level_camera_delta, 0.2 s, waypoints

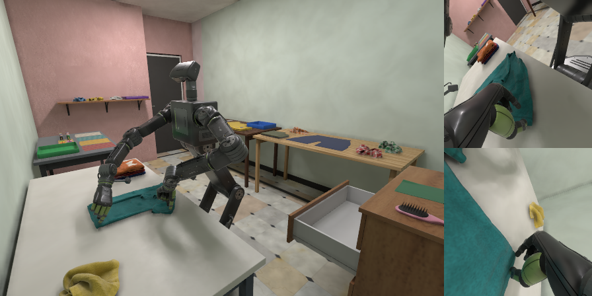R -560 557 851, -37 89 -27, 59 0 -81, 13, tips 15 27 124, 15 66 125, 7 44 74, -10 40 66, -21 39 59. L -270 555 949, -7 100 -6, 50 -1 -87, 13, tips 15 -27 124, 15 -66 126, 6 -44 75, -10 -40 66, -21 -39 60. Base. Camera 1370, -1 27 96, 100 2 0

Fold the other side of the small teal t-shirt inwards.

R499514501500501500499t500500500i500500500m500500499r500501500l500500499 L498513502501500499499t500500500i500500500m500500500r500500500l500500500 B500500500
